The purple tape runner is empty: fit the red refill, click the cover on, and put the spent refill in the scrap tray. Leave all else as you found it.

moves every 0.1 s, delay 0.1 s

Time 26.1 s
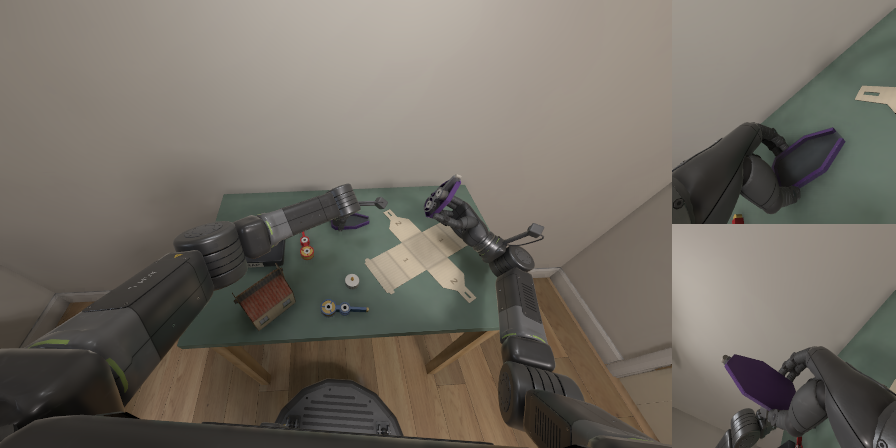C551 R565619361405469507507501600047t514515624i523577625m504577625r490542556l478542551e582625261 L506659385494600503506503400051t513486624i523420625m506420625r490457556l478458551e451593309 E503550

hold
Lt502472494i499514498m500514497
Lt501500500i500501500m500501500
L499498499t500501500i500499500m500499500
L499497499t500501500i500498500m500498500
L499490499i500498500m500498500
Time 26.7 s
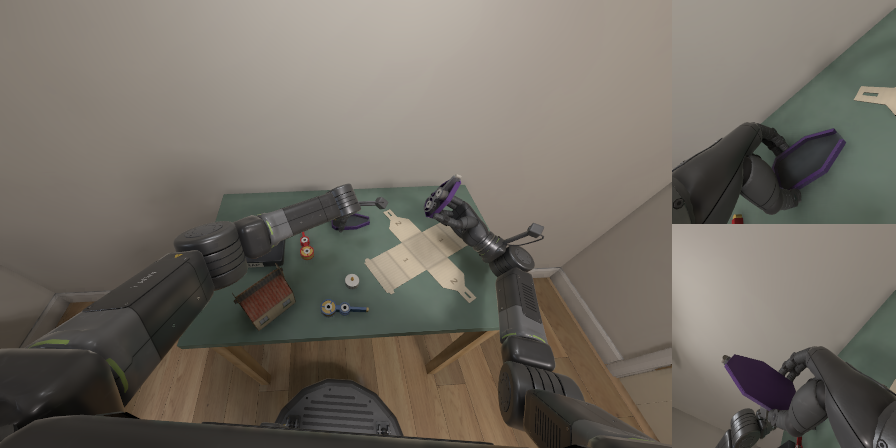C551 R565619361405469507507501600047t513515624i523577625m504577625r490542556l478542551e582625261 L506659385494600503506503400056t513490624i523419626m506419626r490457556l478458551e451593309 E503550

L500481498500500498500t500501500i500497500m500498500
L505470495500501491500t501508499i500492500m500493500r500501504l501502502
L511463491500501483500t501511500i500487500m500488500r500501503l501503503
L518459487500502475500i501488500m500488500r500502506l500502505e468500498
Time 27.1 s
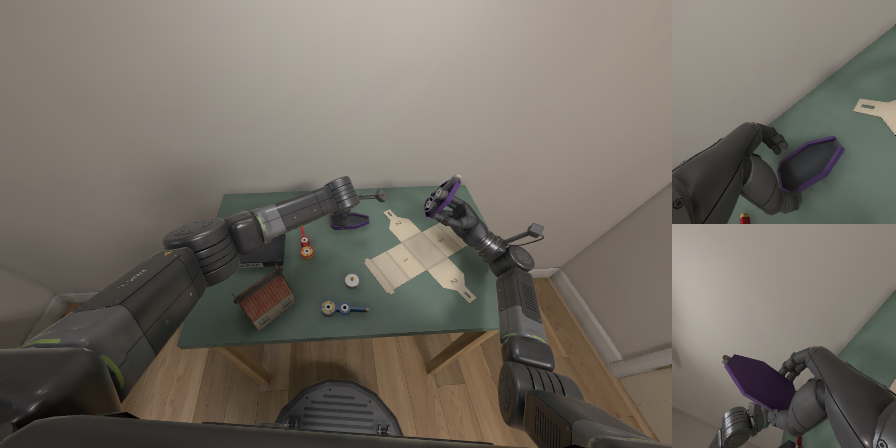C551 R565619361405469507507501600047t513515624i523577625m504577625r490542556l478542551e582625261 L508651384502600503506503400067t514494624i523412626m506413626r490458558l479460552e447592310 E503550

L523459484501503469500t501504500i501495499m500494499r500501504l500501504e468505494
L526461482501503465500i500501500m500500499e470510490
L527462482500503464500i500503500m500502500r500500502l501500502
L527465482499503464500t500499500r500500502
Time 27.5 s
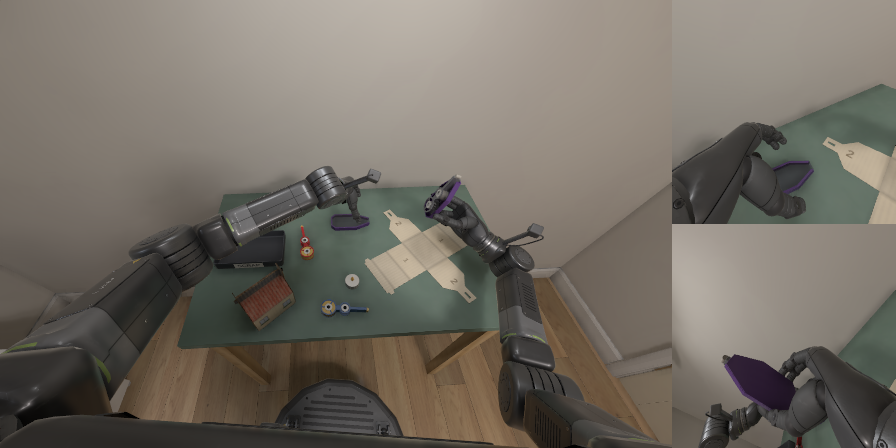C551 R565619361405469507507501600047t513515624i523577625m504577625r490542556l478542551e582625261 L519636378542591503503502400080t515500624i524405625m506405625r490459562l478461557e435594308 E503550

L527467483499503464500r500500502l501500502
L528471482500503464500r500500502
L528473483500502464500l500500501
L529476482499503465500
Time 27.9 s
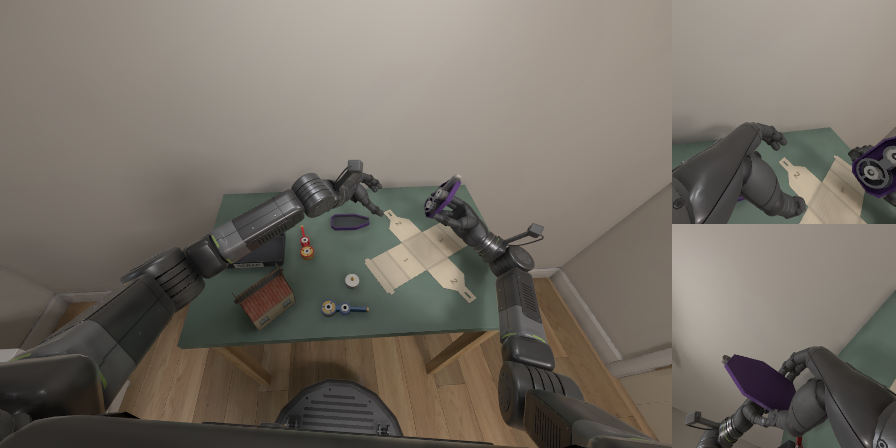C551 R565619361405469507507501600047t513515624i523577625m504577625r490542556l478542551e582625261 L531622372580561500500500400078t515500624i524407625m506406625r490459565l479461559e430602301 E503550

L530478483498503465500
L530481484499503467500
L529484485499502470500
L527487487499501475500
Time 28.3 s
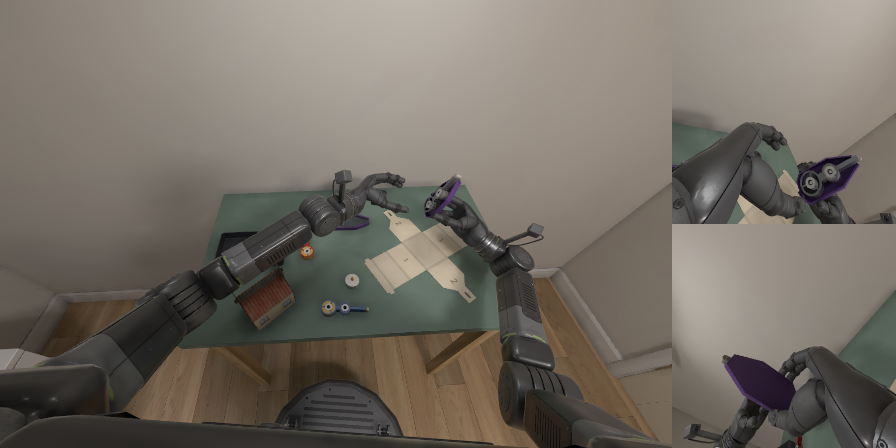C551 R565619362405469507507501600047t513515624i523577625m504577625r490542556l478542551e582625261 L544613366598519496496500400078t515500624i524407625m506406625r490459565l479461559e434610295 E503550

L525492489499501481500
L520497493500501489500
L514500496
L507500499500500499500
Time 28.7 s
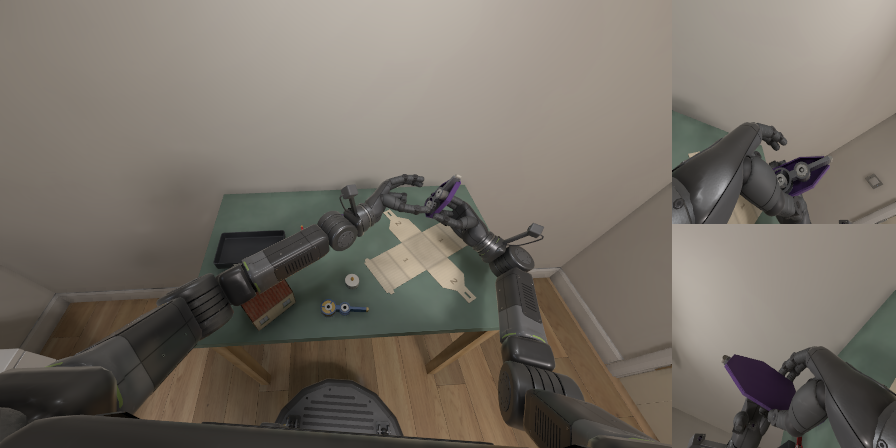C551 R565619362405469507507501600047t513515624i523577625m504577625r490542556l478542551e582625262 L553610362600497494494500400078t515500624i524407625m506406625r490459565l479461559e441612294 E503550

L502500499
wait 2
Lm500501500
Lt500503500i498496500m500514497
Lt500507500i495492500m499538481
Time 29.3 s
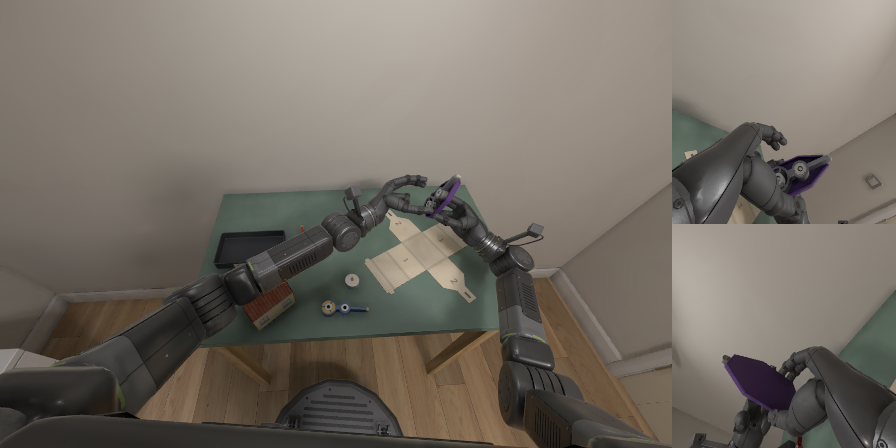C551 R565619362405469507507501600047t513515624i523577625m504577625r490542556l478542551e582625261 L555610362600497494494500400078t515500624i524407625m506406625r490459565l479461559e443612294 E503550

Lt500510499i493490498m500544463
Lt500509499i494493498m501529459
Lm501512474
hold
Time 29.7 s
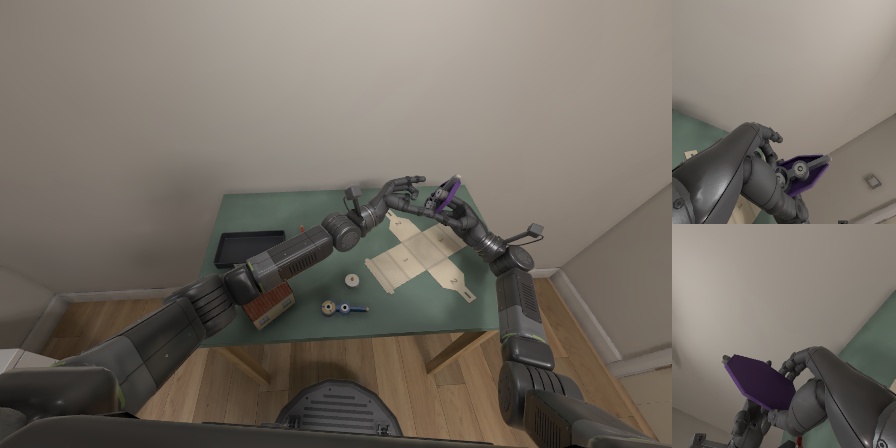C551 R565619362405469507507501600047t513515624i523577625m504577625r490542556l478542551e582625261 L555610362600497494494500400070t515510623i517396624m506453589r490459565l479461559e443612294 E503550

Lm500501494
Lm500500495
L502499498500500501500t500495502i499505502
L507501498500500503500t500489502i499511502
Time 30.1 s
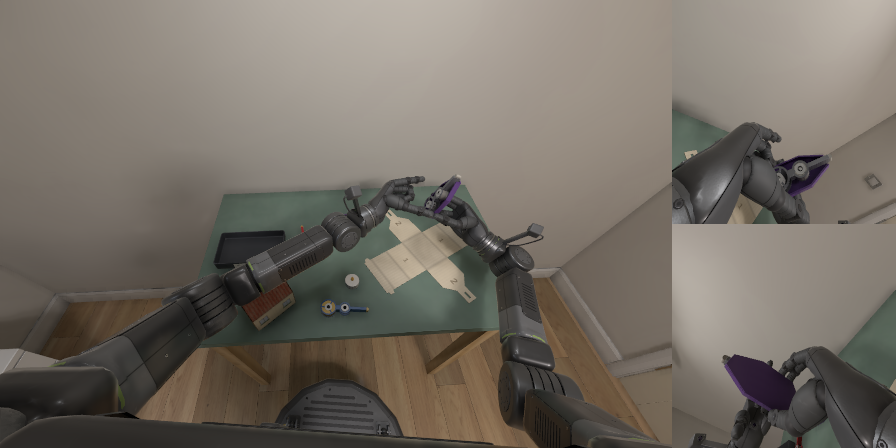C551 R565619362405469507507501600047t513515624i523577625m504577625r490542556l478542551e582625261 L555610362600497494494500400072t515512623i515394624m506456575r490459565l479461559e443612294 E503550

L512503497500500503500t500489501i500512501
L514504498500499503500t500488500i500508500
L513504498t500491499i500505498
L510503498t500497500i500501499
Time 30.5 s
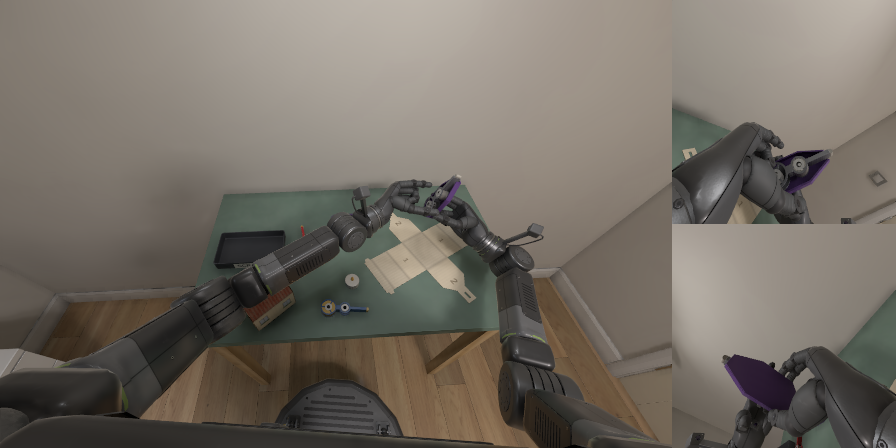C551 R565619362405469507507501600047t513515624i523577625m504577625r490542556l478542551e582625262 L559612362600500494494499400051t515499625i515409626m506456574r490459565l479461559e448613293 E503550

L506501499t500498500i500503500
L502500499t500491500i500508500m500500499
Lt500498500i500502500m501500500
L499499499t501492500i501509500m500500499
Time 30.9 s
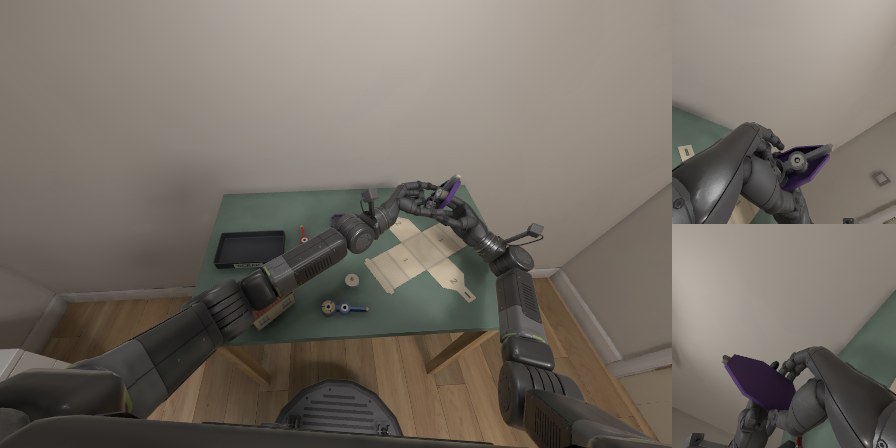C551 R565619362405469507507501600047t513515624i523577625m504577625r490542556l478542551e582625262 L562613361600501495495499400042t515492624i515414625m506456574r490459565l479461559e451614292 E503550

Lt500503500i500498500m500500501
Lt500499500i500502500
Lt500495500i500505500
L498498499t500489500i500512500
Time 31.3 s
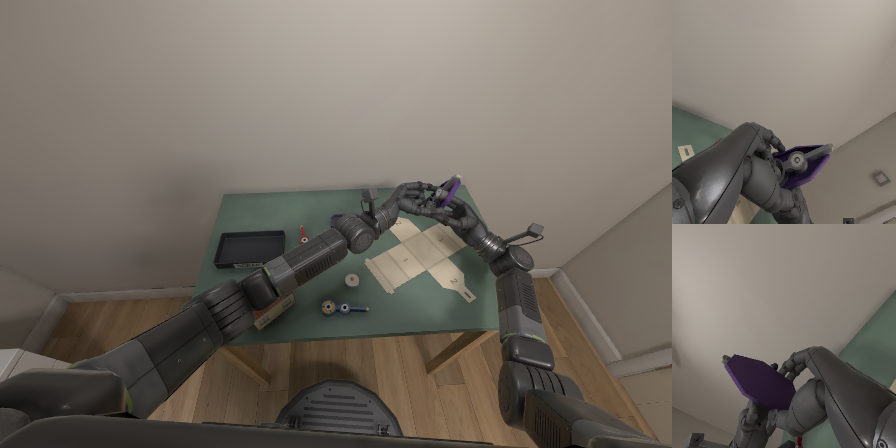C551 R565619362405469507507501600047t513515624i523577625m504577625r490542556l478542551e582625261 L562613361600501495495499400038t515490625i515417626m506456574r490459565l479461559e451614292 E503550

Lt500489500i500512500
L499499499t500497499i500504499m500500499
Lt501489498i501512498m500500497r500500498l500499498
Lt502480496i503520496r500500497l501500497
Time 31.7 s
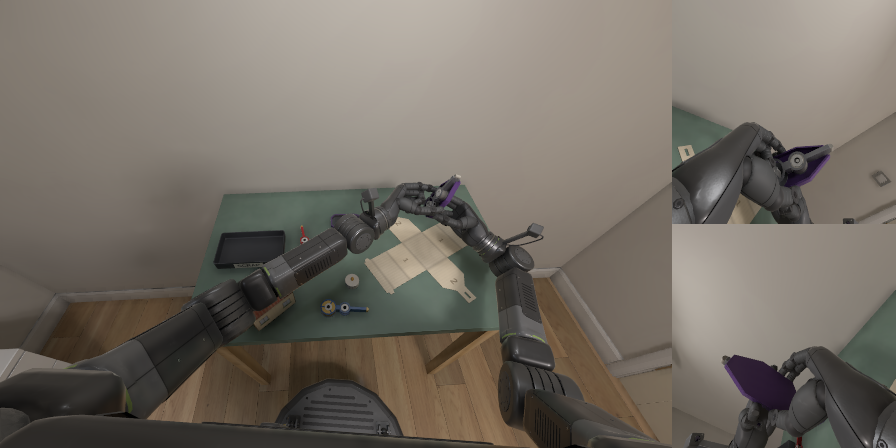C551 R565619362405469507507501600047t513515624i523577625m504577625r490542556l478542551e582625261 L562613361600501495495499400032t515486625i515421626m506456574r490459565l479461559e451614292 E503550

Lt502479496i503521496m500500497r500500497l501499497
Lt502477496i503523495m500500497r500500497l501499497
Lm500500497r500500497
Rt502528494i499486498m501485496 Lm500500497r500500497l500500498
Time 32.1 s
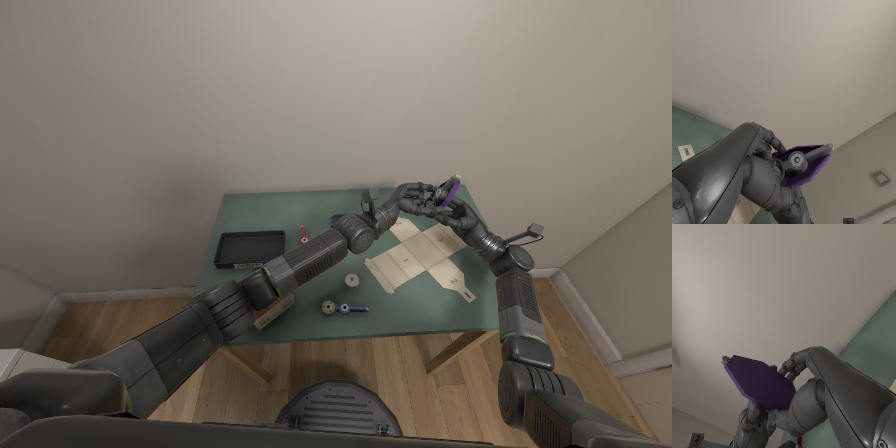C551 R565619362405469507507501600047t513515624i523577625m504577625r490542556l478542551e582625261 L562613361600501495495499400031t515485624i516422625m506456570r490459561l479460555e451614292 E503550

R500499499t501500500i500500501m500499500 Lm500500497r500499497l500500498
R501499499t500499500i500501500m500501500
R501499498t500499500i500501500m499501500 Lm500500497r500499498l500499498
Rt500499500i500502500m499502500 L495497499
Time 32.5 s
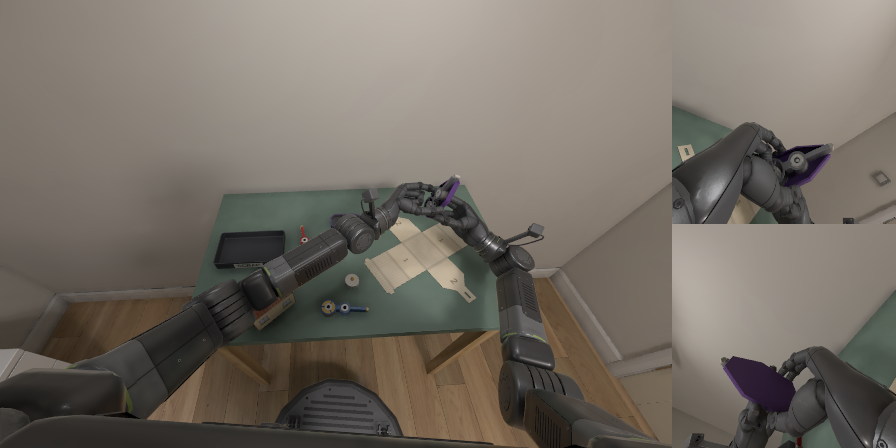C551 R565619362405469507507501600052t513512624i523579626m505579626r490542556l478542551e582625262 L562613361600501495495499400031t515485624i516422625m506456566r490459558l479460553e451614292 E503550

Rt500499500i500502500m499502500 L487495499m500500497r500499498
Rt501493499i500508499m501508499r500500503l501498502 L476496499499499505500
Rt501490500i500513500m501512500r500499504l501497503 L466502498499496513500m500499498r499499499l500499499e485518479
Rt501492500i500510500m502510500r500497504l500500504 L460509497499492522500e489522471
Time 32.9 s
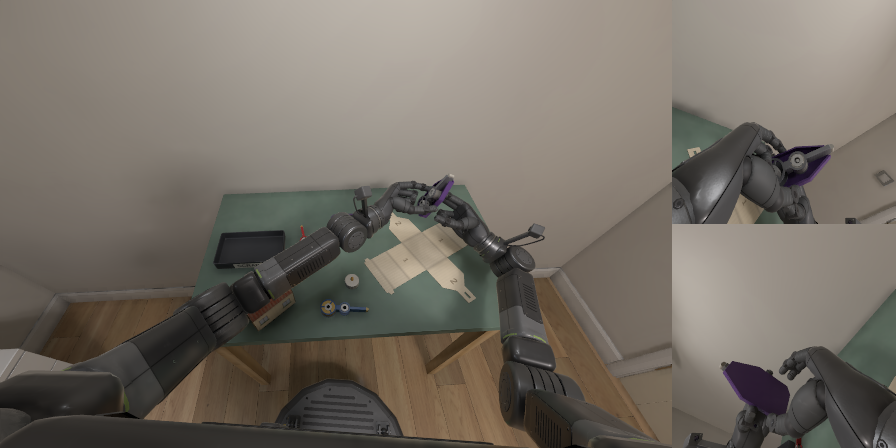C551 R565619361405469507507501600062t514508624i523585625m505585625r490542558l478540552e582625261 L556612361600505496496498400031t515485624i516422625m506456563r490458556l478459552e448615291 E503550

Rt501497500i500504500m501503500r500499505l500500504 L457517497499489529500e492519472
Ri500499500r500499505 L457522497498488532500e494512480
Rr500500504 L457527497496488534500e492506490
Rl500500502 L458531497495488534500e486497504
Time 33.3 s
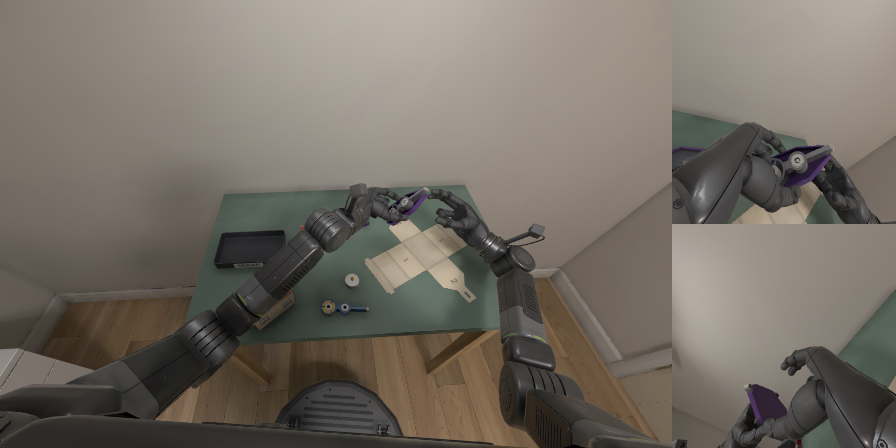C551 R565619361405469507507501600073t515503624i523591626m506591625r490540564l478540557e582625262 L540621361590543509511497401031t515485624i516422625m506455562r490457556l478458551e444622281 E503550

Rr500500501 L458534497494488534500e486493510
Rr500500501 L459537497493489533500e493493510
Rl501500501 L461541497491489533500e501495508
L465543498491489530500e506496508
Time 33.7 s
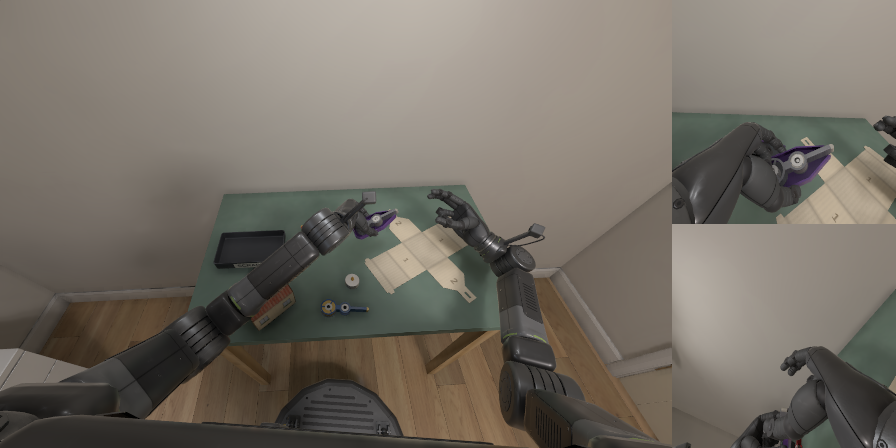C551 R566619361405469507507501600073t515503624i523591626m506591625r490540566l478540558e582625262 L522636360561578516529497404031t515485624i516422625m506455562r490457556l478458551e440621282 E503550

L472541498493491526500
L480537498495494519500
L488531499497497511500
L494525499
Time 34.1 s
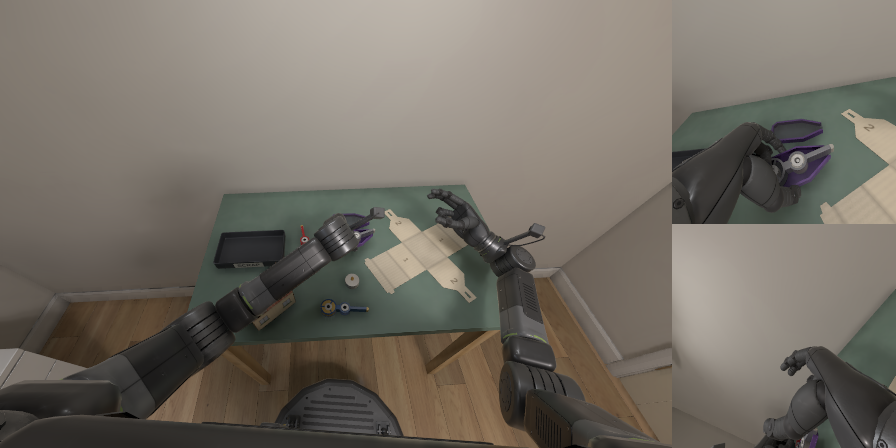C551 R565619361405469507507501600073t515503624i523591626m506591625r490540566l479540559e582625261 L511653360531594513540500408031t515485624i516422625m506455562r490457556l478458551e442620284 E503550

L498518499
L499511499500500500500
Lt503477496i501522496
hold
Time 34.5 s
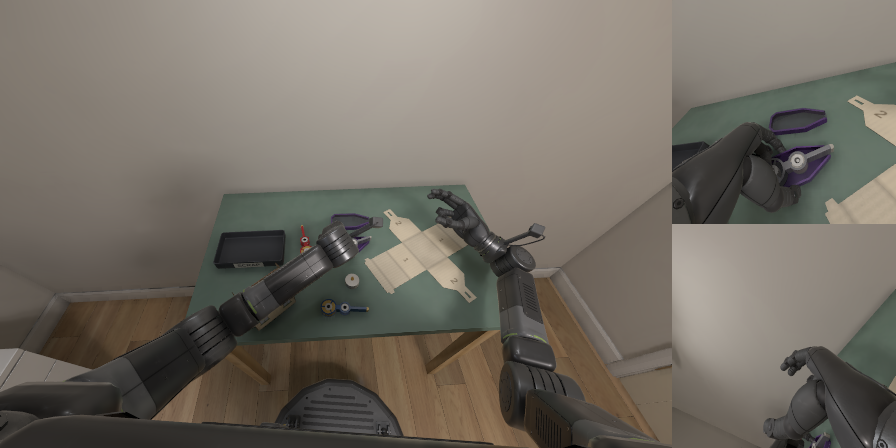C551 R565619361405469507507501600073t515503624i523591626m506591625r490540566l479540559e582625261 L510660360529595513540500409031t515485624i516422625m506455562r490457556l478458551e443621282 E503550

hold
Rm500499500
Rt500497500i498504500m500486497 L499499499
Rt500491500i495510499m499465482
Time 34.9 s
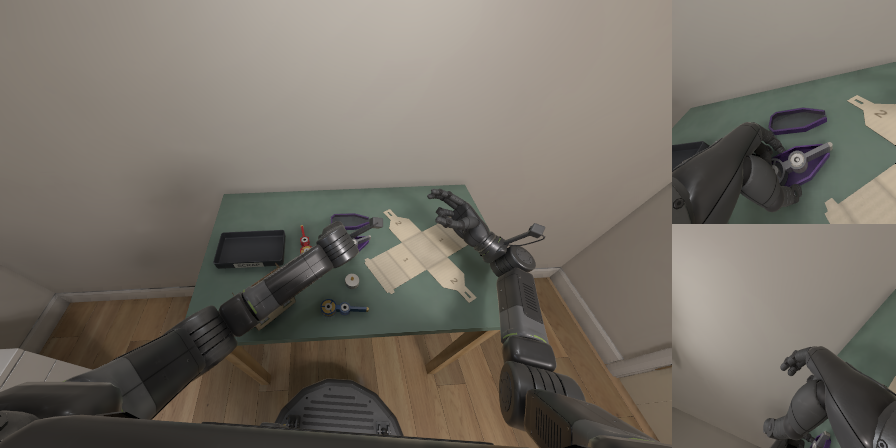C551 R565619361405469507507501600072t515503624i523591626m506590625r490540566l479540559e582625261 L510660360529595513540500409031t516485624i515422625m506455562r490457556l478458551e443621282 E503550

Rt500487499i493513498m500460463
Rt500489499i494510498m501471456
hold
hold
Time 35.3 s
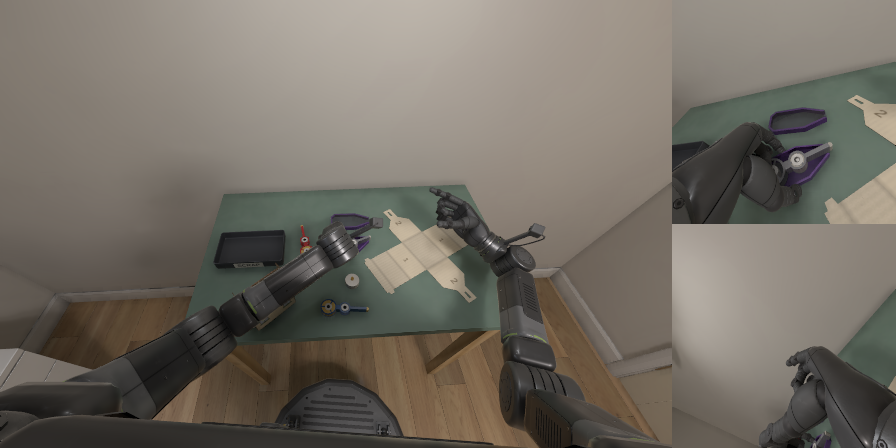C551 R565619361405469507507501600071t515489623i516606624m506545582r490540566l479540559e582625261 L510660360529595513540500408031t516485624i515422625m506455562r490457556l478458551e443621282 E503550

Rm500500496
Lt500478496
Lt500489499i501512499
L499498499t501500500i500500501
